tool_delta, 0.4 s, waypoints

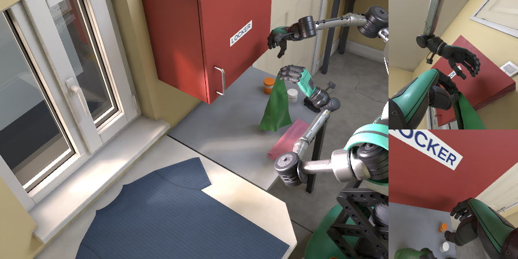R 228 1007 1325, -14 98 13, -42 -17 89, 40, tips 15 19 125, 21 74 125, 4 75 126, -12 75 121, -28 77 109. L 249 1060 1250, -87 8 49, 7 100 -3, 0, tips 15 -42 122, 21 -56 125, 4 -56 124, -12 -52 122, -28 -54 109. Base. Camera 2169, -7 73 68, 100 9 0

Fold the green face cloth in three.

R500500500500500500501t500500500i500500500m500500500r500500500l500500500 L500500500500500500500t501497499i500503498m500500500r500500500l500500500 B500500500
